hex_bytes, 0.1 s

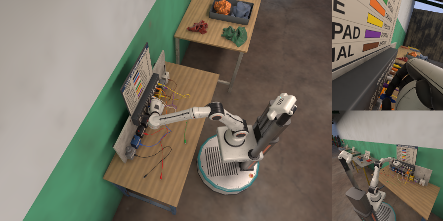R -208 1570 941, -30 87 39, 31 -30 90, 0, tips 25 51 155, 26 79 157, 10 64 89, -15 61 79, -31 60 72. Base. Camera 1819, -5 87 50, 100 5 0

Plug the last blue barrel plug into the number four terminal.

80A7FD800800800800FFF8058147F480C7F37F3800800800800800800800800800800800800
